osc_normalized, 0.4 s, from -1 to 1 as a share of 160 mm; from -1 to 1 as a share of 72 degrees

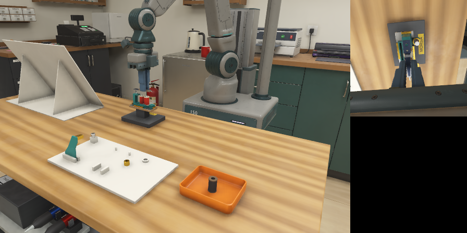R 412 -141 129, 0 0 -100, -100 0 0, 9. Base. Camera 1090 413 353, -79 -50 -36, -54 84 1

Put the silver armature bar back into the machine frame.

[0.000, -0.002, -0.076, 0.000, 0.000, 0.000, 1.00, 0.000, 0.000, 0.000]
